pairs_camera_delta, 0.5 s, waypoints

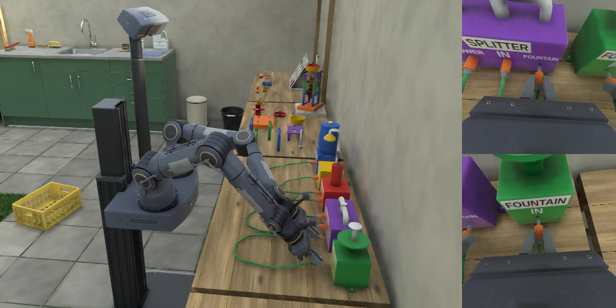R 302 369 1400, 67 70 22, -11 39 -91, 16. L 322 307 1547, 74 65 18, -12 39 -91, 16. Base. Camera 944, 0 -92 -40

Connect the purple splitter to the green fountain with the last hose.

R: position x=+22 y=-1 z=-3 rotation rx=-0.2 ry=+0.7 rz=-0.7 grip=-16 | L: position x=+24 y=-1 z=-1 rotation rx=+0.1 ry=+0.1 rz=-0.6 grip=-16 | base forward=+0 left=+0 turn_left=+0.0
